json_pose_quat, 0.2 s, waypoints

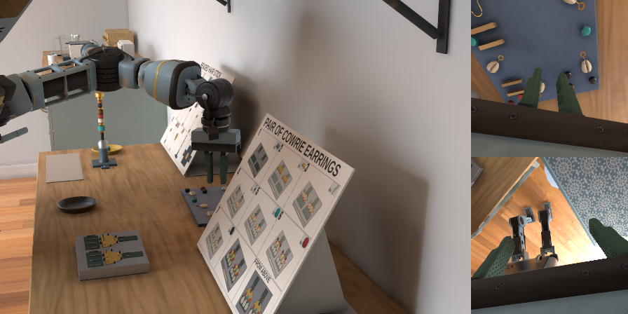R 290 -198 252, 0 0 -100, 0 -100 0, 110. L 533 485 50, 0 -1 -100, -100 3 0, 23. Base. Camera 982 -1059 530, -24 94 -26, 97 25 -2
{"right": {"position": [0.290, -0.198, 0.252], "rotation": [0.000, -1.000, 0.000, 0.000], "gripper": 0.110}, "left": {"position": [0.533, 0.485, 0.050], "rotation": [0.003, 0.698, -0.716, 0.000], "gripper": 0.023}, "base": [0.000, 0.000, 0.000]}

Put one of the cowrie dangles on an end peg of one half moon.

{"right": {"position": [0.290, -0.199, 0.252]}, "left": {"position": [0.540, 0.522, 0.036], "rotation": [-0.001, 0.722, -0.691, -0.002]}}
